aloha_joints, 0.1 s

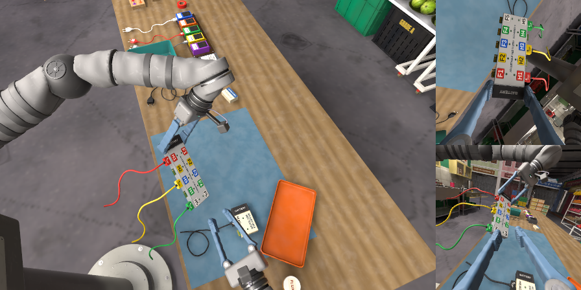R joints 62 45 -76 77 -35 69 -140, 586 -88 186, 0 100 -7, 93 3 37, 32. L joints 105 12 -116 47 -113 154 -102, 558 160 253, -56 3 -83, -77 -37 51, 70. Camera 515 -240 871, 22 46 -86, 89 -46 -2
[1.837, 0.216, -2.023, 0.813, -1.967, 2.687, -1.773, 0.56, 1.087, 0.784, -1.325, 1.340, -0.610, 1.211, -2.446, 0.26]

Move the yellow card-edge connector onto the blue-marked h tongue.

[1.917, 0.151, -2.085, 0.844, -2.031, 2.667, -1.798, 0.48, 1.024, 0.751, -1.284, 1.331, -0.531, 1.187, -2.443, 0.58]
